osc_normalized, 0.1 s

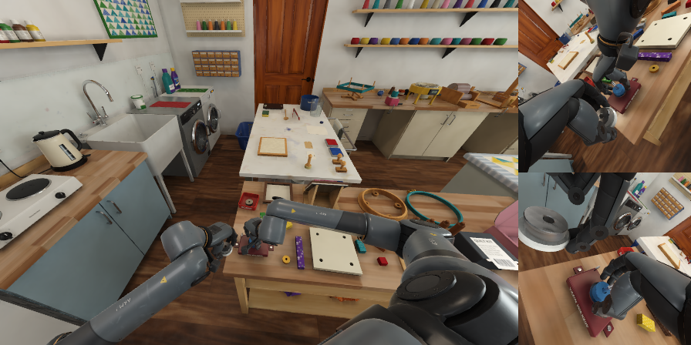R 476 -151 54, -1 0 -100, 100 7 -1, 47, tips 17 14 124, 26 78 125, 6 78 125, -13 42 59. L 444 -40 123, -1 0 -100, -62 79 0, 38, tips 17 -18 124, 26 -73 125, 6 -72 125, -13 -42 57. Base. Camera 129 -33 690, 72 -30 -63, -38 -92 0

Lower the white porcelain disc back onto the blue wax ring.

[0.000, 0.000, 0.000, 0.000, 0.000, 0.000, -0.06, 0.000, 0.000, 0.000, 0.000, 0.000, 0.000, 0.000, 0.000, 0.000, 0.001, -0.003, 0.012, 0.000, 0.000, 0.000, 0.000, 0.000, 0.000, 0.51, 0.000, 0.000, 0.000, 0.000, 0.000, 0.000, 0.000, 0.000, 0.000, 0.000, 0.000, 0.000, 0.000, 0.000, 0.000]
